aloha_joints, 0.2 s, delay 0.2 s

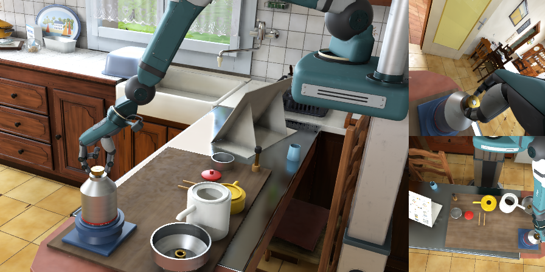R joints -33 66 88 -10 0, 580 355 221, 0 0 -100, 84 54 0, 21, tips 15 20 124, 15 67 125, 7 44 69. Torso joints 980. Camera -49 1162 750, 35 -85 -39, -91 -40 6
[-0.574, 1.144, 1.535, -0.182, 0.001, 0.22, 0.015, 0.020, 0.124, 0.015, 0.067, 0.125, 0.007, 0.044, 0.069, 0.980]

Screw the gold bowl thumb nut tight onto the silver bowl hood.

[-0.574, 1.144, 1.535, -0.181, 0.002, 0.17, -0.003, 0.025, 0.125, 0.032, 0.063, 0.125, 0.007, 0.044, 0.068, 0.980]
